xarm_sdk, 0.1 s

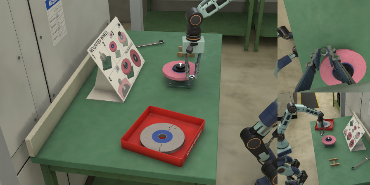R 532 -83 108, 0 0 -100, 98 -22 0, 23. Base. Camera 981 1288 935, -12 -83 -54, -98 17 -5
arm.set_servo_cartesian([532.4, -82.9, 107.6, 179.9, 0.1, 77.5])
arm.set_gripper_position(144)
base.move(0.0, 0.0, 0.0)

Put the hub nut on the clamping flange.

arm.set_servo_cartesian([534.3, -92.8, 146.6, 179.9, 0.1, 82.0])
arm.set_gripper_position(0)
